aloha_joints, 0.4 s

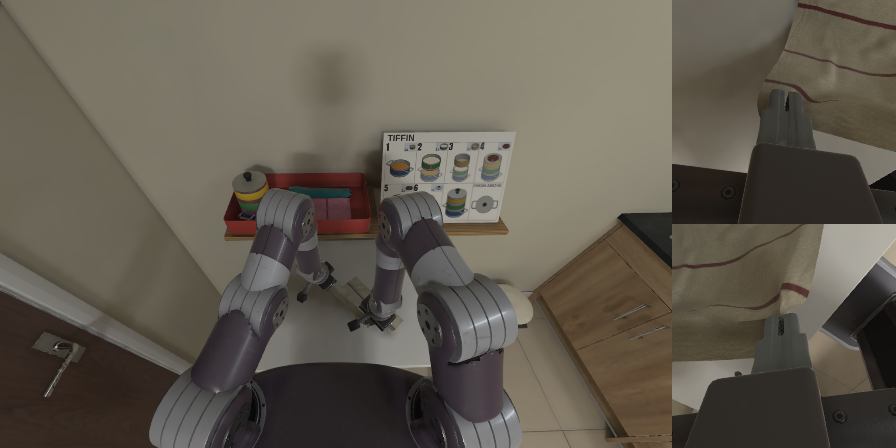R joints -15 35 38 115 -1 -17 63, 330 -116 205, 13 4 -99, -72 -68 -13, 2. L joints -19 76 -27 126 -11 -17 -17, 473 31 204, 33 -18 -93, -71 -69 -12, 1. Torso joints 886. Base. Head 0 48. Camera 22 -1 1010, 67 0 -74, 0 -100 0
[-0.337, 1.322, -0.480, 2.202, -0.196, -0.294, -0.289, 0.02, -0.264, 0.618, 0.666, 2.014, -0.018, -0.301, 1.104, 0.02, 0.886, 0.000, 0.000, 0.000, -0.001, 0.838]

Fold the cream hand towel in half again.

[-0.354, 1.092, -0.461, 2.319, -0.219, -0.102, -0.020, 0.00, -0.200, 0.420, 0.577, 2.133, -0.035, -0.108, 0.833, 0.00, 0.886, 0.000, 0.000, 0.000, -0.002, 0.838]
